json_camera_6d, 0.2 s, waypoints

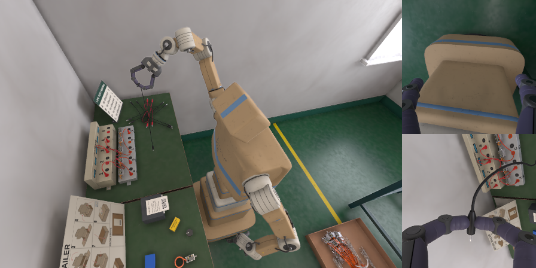R -300 -227 865, -71 62 32, 70 60 39, 4, tips 0 -7 129, 0 14 129. L 247 681 1234, 4 38 92, -94 34 -9, 126, tips 0 75 146, 0 -74 147. Base. Camera 1890, 2 -61 -80
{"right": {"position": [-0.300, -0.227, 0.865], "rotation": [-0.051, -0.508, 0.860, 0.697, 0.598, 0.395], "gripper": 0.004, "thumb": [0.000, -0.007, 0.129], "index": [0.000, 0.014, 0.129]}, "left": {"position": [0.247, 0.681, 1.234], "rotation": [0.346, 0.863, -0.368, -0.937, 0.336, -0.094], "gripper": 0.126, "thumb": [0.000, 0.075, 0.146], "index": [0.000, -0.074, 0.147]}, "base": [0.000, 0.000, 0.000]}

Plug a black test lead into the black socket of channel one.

{"right": {"position": [-0.299, -0.226, 0.861], "rotation": [-0.099, -0.538, 0.837, 0.682, 0.576, 0.450], "gripper": 0.000, "thumb": [0.000, 0.006, 0.120], "index": [0.000, -0.008, 0.115]}, "left": {"position": [0.247, 0.681, 1.234], "rotation": [0.346, 0.862, -0.370, -0.937, 0.335, -0.095], "gripper": 0.126, "thumb": [0.000, 0.075, 0.146], "index": [0.000, -0.074, 0.147]}, "base": [0.000, 0.000, 0.000]}
